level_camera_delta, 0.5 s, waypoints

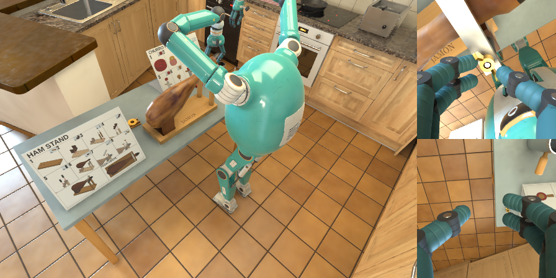R 214 646 1608, -4 100 0, -71 -2 -71, 34, tips 0 -26 145, 12 25 147, -12 25 147. L 63 665 1158, 0 100 -1, 98 0 19, 19, tips 0 19 145, 12 -17 146, -12 -17 146. Base. Camera 1788, 3 75 66, 100 -5 0

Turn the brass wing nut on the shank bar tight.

R500500500500500500501t500499500i500500500m500500500 L494501502500625498498t500498500i500501500m500500500 B500500500
